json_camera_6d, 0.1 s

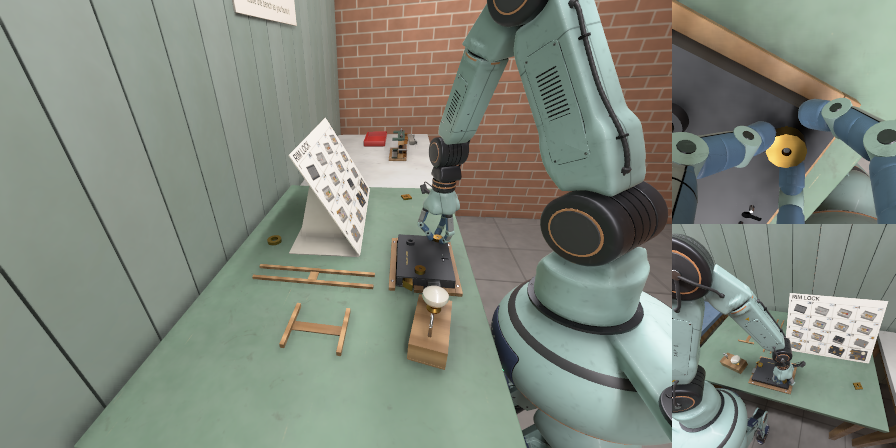R 292 36 871, 6 86 50, 97 6 -22, 25, tips 0 -15 145, 27 4 148, -13 14 146. Base. Camera 524, -6 -87 -49
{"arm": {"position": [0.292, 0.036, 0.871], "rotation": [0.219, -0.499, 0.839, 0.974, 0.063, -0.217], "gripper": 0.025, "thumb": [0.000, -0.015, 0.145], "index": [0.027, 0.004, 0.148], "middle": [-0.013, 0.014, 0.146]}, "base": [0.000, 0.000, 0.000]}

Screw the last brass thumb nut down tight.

{"arm": {"position": [0.293, 0.037, 0.870], "rotation": [0.229, -0.491, 0.841, 0.972, 0.068, -0.225], "gripper": 0.011, "thumb": [0.000, 0.007, 0.132], "index": [-0.017, 0.000, 0.123], "middle": [0.013, -0.011, 0.124]}, "base": [0.000, 0.000, 0.000]}
